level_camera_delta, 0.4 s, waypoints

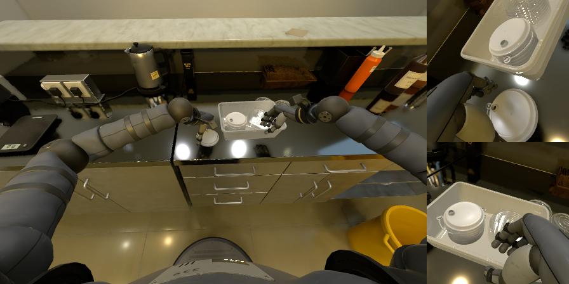R 205 435 425, -47 88 -3, -8 -1 100, 29, tips 15 24 124, 21 68 125, 4 68 125, -12 69 122, -28 72 109. L -30 487 439, 0 100 1, -50 1 -87, 96, tips 15 12 123, 21 -106 124, 4 -106 125, -13 -107 122, -28 -104 102. Camera 519, 0 78 63, 100 0 0

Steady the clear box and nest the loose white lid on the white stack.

R500517500500500500486t500506500i500491500m500492500r500492500l500492500 L510522499
